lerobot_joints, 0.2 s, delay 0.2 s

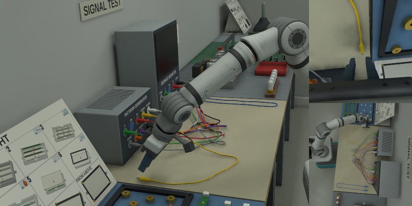R joints -28 29 92 -31 39 61, 669 244 52, 50 -10 -86, 21 98 0, 23. Torso joints 259. Camera 380 1316 631, 21 -92 -33, -98 -20 -7
{"j1.pos": -28.1, "j2.pos": 29.1, "j3.pos": 91.6, "j4.pos": -31.0, "j5.pos": 39.2, "j6.pos": 60.9, "grip.pos": 21, "t1.pos": 258.8}

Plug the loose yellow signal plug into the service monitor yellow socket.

{"j1.pos": -28.6, "j2.pos": 29.8, "j3.pos": 91.7, "j4.pos": -31.6, "j5.pos": 38.5, "j6.pos": 62.2, "grip.pos": 21, "t1.pos": 258.8}
